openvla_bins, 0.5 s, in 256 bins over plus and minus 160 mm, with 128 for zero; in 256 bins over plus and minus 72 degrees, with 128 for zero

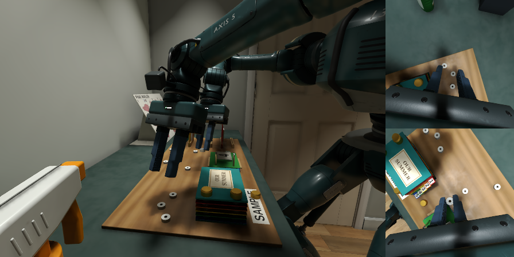R 29 50 517, -19 97 -13, -87 -10 49, 15. L -54 71 326, -23 97 -10, -79 -12 60, 32. Base. Camera 887, 0 -98 -21

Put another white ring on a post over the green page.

188 131 121 129 117 126 28 128 128 128 128 128 128 74 128 128 128
